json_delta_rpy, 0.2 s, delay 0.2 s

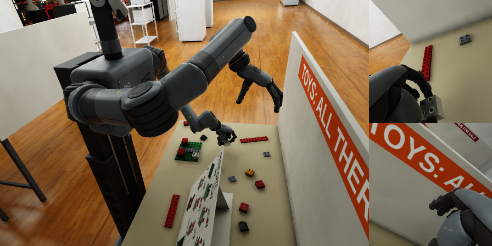R 537 51 1238, 0 0 -100, 100 0 0, 96, tips 17 -13 122, 29 106 123, 6 107 125, -18 107 121. L 371 344 806, 1 -1 -100, -63 -77 0, 14, tips 16 -25 108, 26 -67 109, 6 -44 65, -13 -42 58. Base. Camera 590 -631 1606, -36 76 -55, 92 37 -9

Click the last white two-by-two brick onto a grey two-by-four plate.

{"left": {"position": {"x": -40.3, "y": -3.9, "z": -0.4}, "rotation": {"roll": -0.4, "pitch": -0.2, "yaw": -7.7}, "grip": 0.00}}
